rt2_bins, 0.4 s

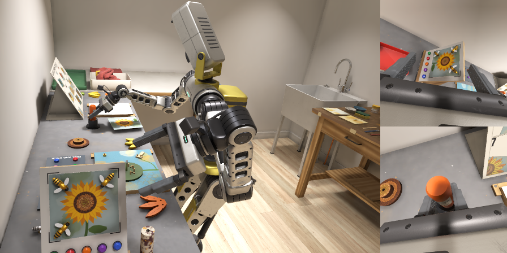R 565 -325 70, 76 16 -64, 20 -98 0, 31. L 299 619 352, 85 -10 -51, 14 -90 41, 110. Base. Camera 310 1116 660, -18 -90 -39, -98 14 12

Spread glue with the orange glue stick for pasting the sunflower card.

0 128 128 128 128 128 128 120 128 128 128 128 128 128 0 128 128 128
